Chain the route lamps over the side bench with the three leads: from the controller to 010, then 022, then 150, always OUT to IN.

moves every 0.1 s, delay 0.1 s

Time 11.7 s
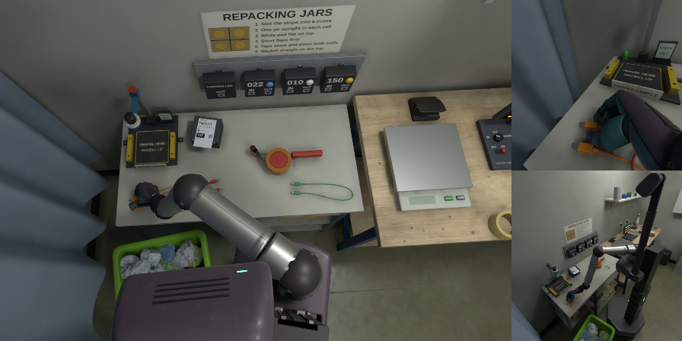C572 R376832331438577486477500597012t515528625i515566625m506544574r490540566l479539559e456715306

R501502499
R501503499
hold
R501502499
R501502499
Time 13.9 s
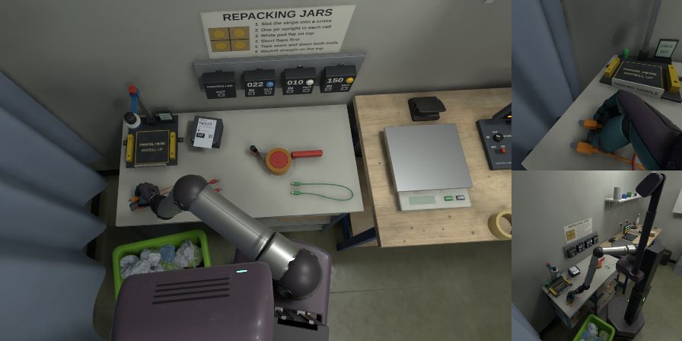C572 R377833331438577485477500597013t514527624i515566625m506544574r490540566l479539559e456716306

hold
Rt501505500i500495500
hold
Ri500495500
Rt500504500i501494500
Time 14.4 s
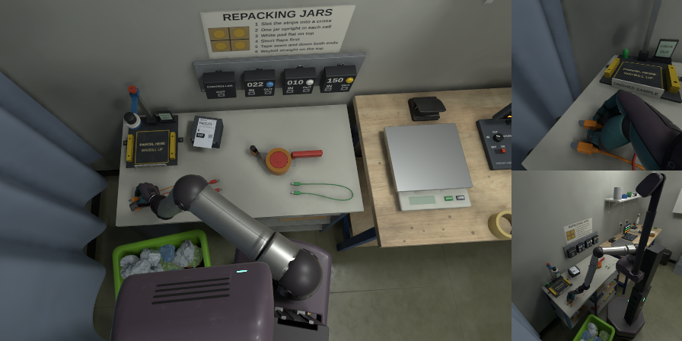C572 R376833331438577486477500597006t515531624i515562626m506543574r490540566l479539559e456716306

Rt500504500i501494500
Rt500504500i501494500
Rt500504499i501495498
Rt501515495i502484494m500500498r500500498l500500498
Rt503525489i505475487m500500497r500500497l501500497
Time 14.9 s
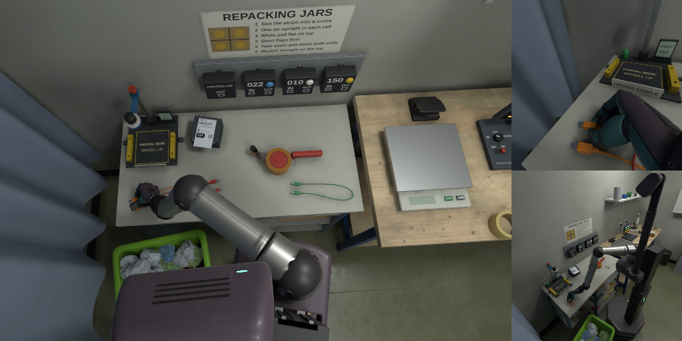C572 R376833331438577486477500597002t515533625i516558626m506543574r490540566l479539559e456716306

Rt503529487i505472486m500500497
Rt503529487i506471485m500500497r500500497l501501497
Ri505472486m500500497r500500497
Ri505472486m500500497l500500498
Rm500500497r500500497l500500498
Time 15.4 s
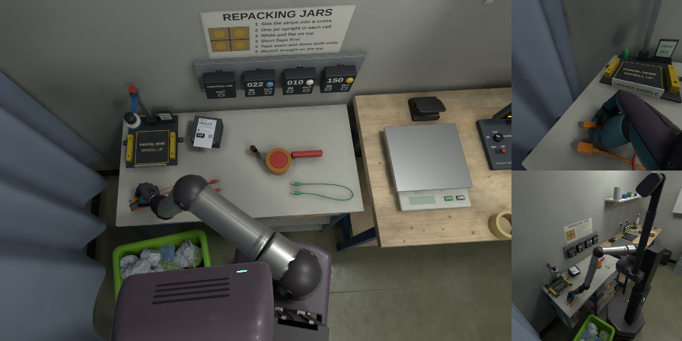C572 R376833331438577486477500597000t515535624i517556625m506544569r490540561l479540555e456716306

hold
Rt504528488m500500497r500501497l500501498
hold
hold
Rm500501497r500501498l500501499e494499491
Re490497484
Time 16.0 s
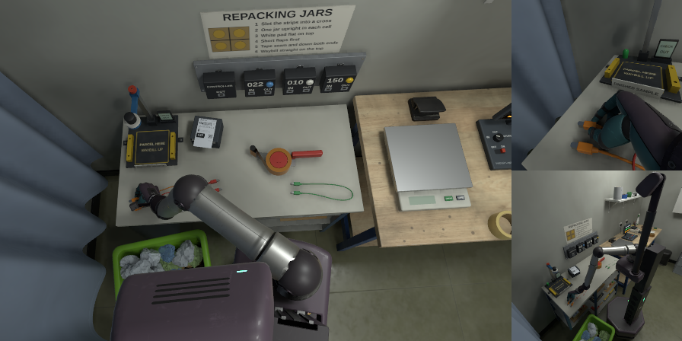C572 R376833331438577486477500597000t515535624i516557625m507544565r490541558l478541552e456716306

R501497499e488496481
R501493499499501500500r499501499l500501499
R502486499499502500500
R502476499497503501500
R504466500496505501500
